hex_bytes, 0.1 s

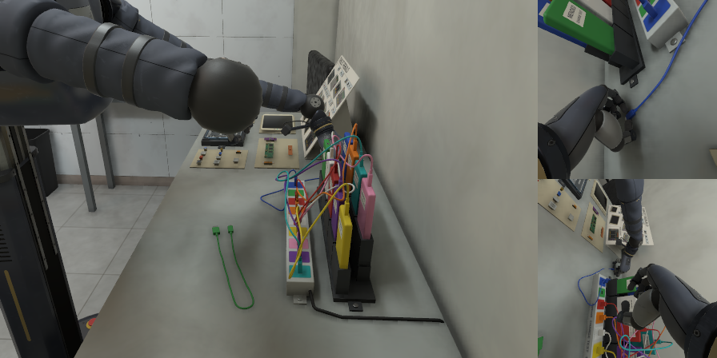R -50 324 882, 51 86 -5, 41 -20 89, 12, tips 18 28 106, 17 66 108, 6 43 74, -10 40 66, -21 39 59. L 209 524 1096, 33 94 9, -28 0 96, 7, tips 17 -32 106, 18 -63 108, 6 -43 75, -10 -40 66, -22 -39 59. Base. Camera 1265, 0 44 90, 100 -1 0

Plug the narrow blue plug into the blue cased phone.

800800800800800800E0B80080080080080080080080080080080080080080080080480580F800800800EDB800800800800800800800800800800800800800800800800800800
